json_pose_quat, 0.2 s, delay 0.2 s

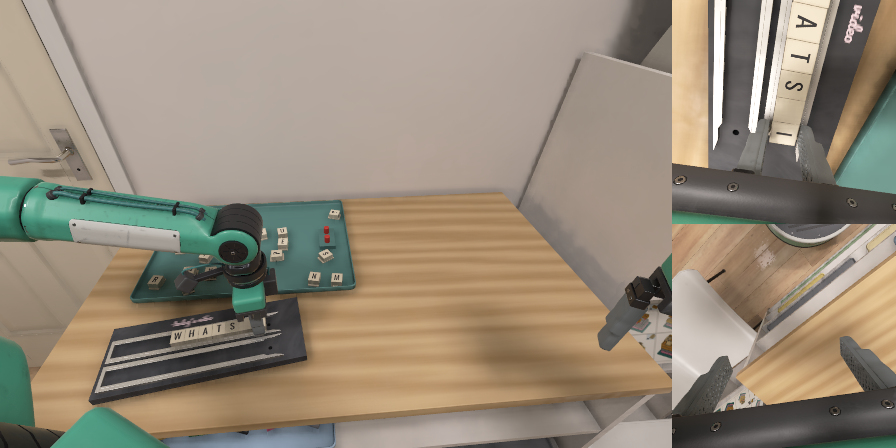R 454 -211 231, 0 0 -100, 0 100 0, 110. L 410 328 40, 0 0 -100, 79 61 0, 30. Base. Head 25 38. Camera 133 37 556, 72 33 -61, 42 -91 0
{"right": {"position": [0.454, -0.211, 0.231], "rotation": [0.001, 0.000, -1.000, 0.000], "gripper": 0.110}, "left": {"position": [0.410, 0.328, 0.040], "rotation": [0.001, 0.442, 0.897, 0.000], "gripper": 0.030}, "base": [0.000, 0.000, 0.000], "head": [0.435, 0.655]}

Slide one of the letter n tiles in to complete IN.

{"left": {"position": [0.443, 0.321, 0.073], "rotation": [-0.002, 0.476, 0.879, 0.002]}, "head": [0.433, 0.655]}
